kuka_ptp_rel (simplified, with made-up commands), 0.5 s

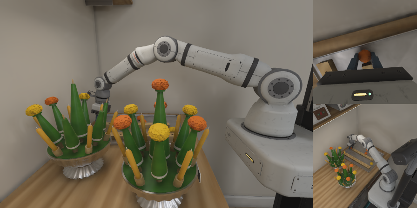R joints 20 67 54 2 50 -12, 777 -250 825, 17 -3 -98, -16 -99 0, 38. Torso joints 506. Base. Camera 441 547 1156, 3 -96 -26, -100 -4 0

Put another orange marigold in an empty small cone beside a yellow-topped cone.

PTP_REL {A1 -1.67, A2 -10.24, A3 5.79, A4 -1.84, A5 4.09, A6 2.65}
GRIP(35.0)
